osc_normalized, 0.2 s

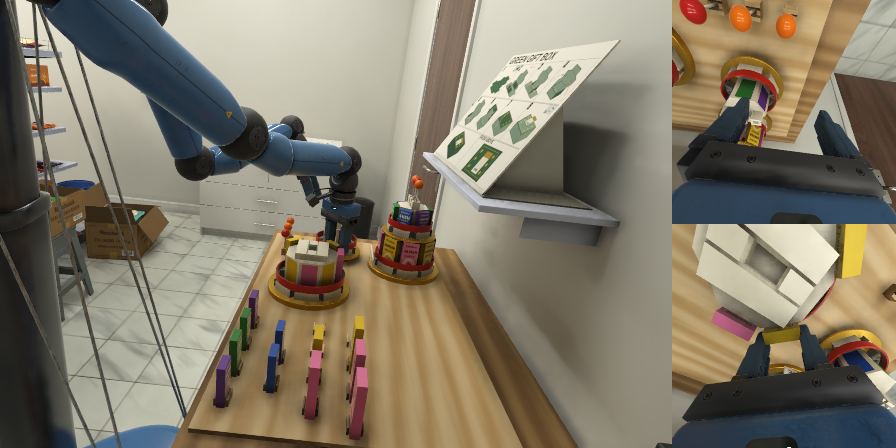R 556 163 113, 1 0 -100, -56 83 0, 43. L 526 434 165, 39 -9 -91, 24 97 0, 92. Base. Camera 339 -821 523, 20 92 -33, 98 -17 11

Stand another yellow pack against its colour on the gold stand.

[0.000, 0.000, 0.000, 0.000, 0.000, 0.000, -0.08, 0.000, 0.000, 0.000, 0.000, 0.000, 0.000, -0.96, 0.000, 0.000, 0.000]
